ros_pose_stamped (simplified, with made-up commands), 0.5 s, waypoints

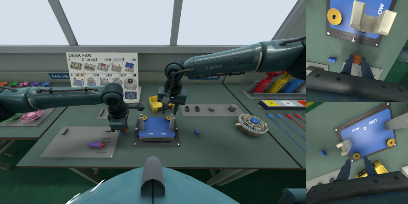R 439 -76 94, -1 0 -100, 18 98 -1, 39. L 377 130 36, 0 0 -100, -100 1 0, 24. Base. Head 0 42. Camera 113 0 449, 74 0 -67, 0 -100 0
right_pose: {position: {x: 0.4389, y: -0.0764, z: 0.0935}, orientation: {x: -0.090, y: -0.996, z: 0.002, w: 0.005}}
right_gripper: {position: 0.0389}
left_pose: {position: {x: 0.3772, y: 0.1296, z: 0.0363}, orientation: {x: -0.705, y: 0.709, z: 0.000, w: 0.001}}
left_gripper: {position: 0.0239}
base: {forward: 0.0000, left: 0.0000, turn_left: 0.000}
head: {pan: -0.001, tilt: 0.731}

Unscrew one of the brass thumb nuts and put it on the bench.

right_pose: {position: {x: 0.4389, y: -0.0773, z: 0.0628}, orientation: {x: -0.090, y: -0.996, z: 0.003, w: 0.000}}
left_pose: {position: {x: 0.3772, y: 0.1296, z: 0.0173}, orientation: {x: -0.705, y: 0.709, z: 0.000, w: 0.001}}
left_gripper: {position: 0.0127}
base: {forward: -0.0001, left: 0.0001, turn_left: 0.000}
head: {pan: -0.001, tilt: 0.730}
